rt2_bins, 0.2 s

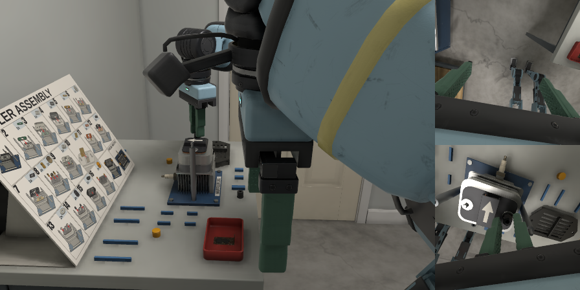R 509 -286 146, 0 0 -100, 49 -87 0, 20. L 411 287 282, 0 0 -100, 0 -100 0, 110. Base. Camera 452 575 471, 1 -92 -39, -100 -1 0

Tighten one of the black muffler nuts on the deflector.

0 128 128 128 126 127 216 209 128 128 128 128 128 128 0 128 128 128
